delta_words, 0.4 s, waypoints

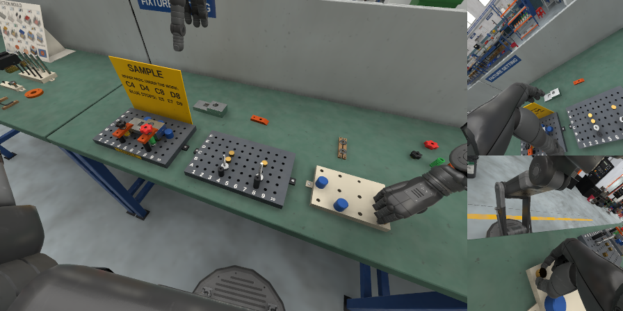R 414 508 190, 0 100 0, -95 0 -31, 8, tips 15 29 124, 15 61 126, 7 43 74, -10 41 66, -22 39 60. L -75 114 378, 0 100 0, -20 0 -98, 96, tips 15 12 123, 21 -106 124, 4 -106 125, -13 -107 122, -28 -104 102. Base. Head 12 50. Camera 543, 0 77 63, 100 0 0

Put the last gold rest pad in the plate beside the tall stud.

R left 2 up 19 away 1 tipaway 0 close 8t501518494i503483493m500500497r500500497l501500497 L right 0 B500500500 E499500
